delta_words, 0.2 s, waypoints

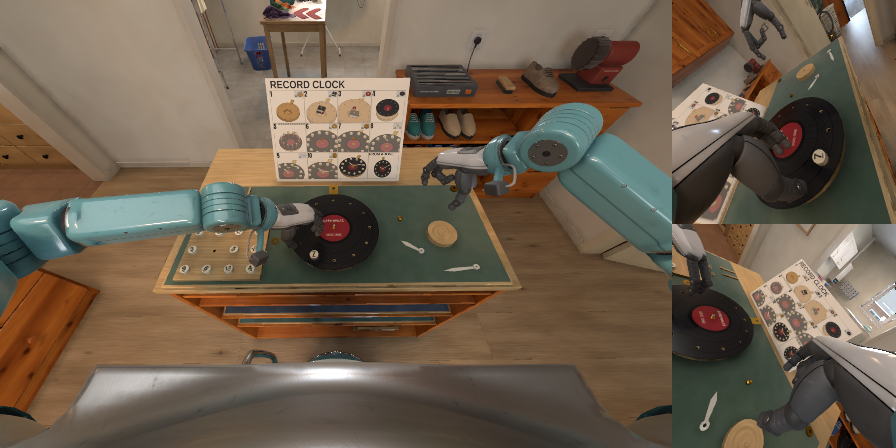R 233 375 351, 0 100 1, -51 -1 86, 47, tips 15 5 124, 15 89 124, 6 43 74. L -76 470 291, 6 100 6, -80 8 -60, 49, tips 16 -14 125, 24 -78 125, 6 -78 125. Base. Head 0 55. Camera 552, 0 82 57, 100 0 0

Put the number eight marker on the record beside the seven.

R right 0 close 1t500500500i500500500m500500500 L left 48 up 2 away 17 tipnear 1 cw 10 tipleft 2 close 1t500499500i500500499m500500500 B500500500 E499500
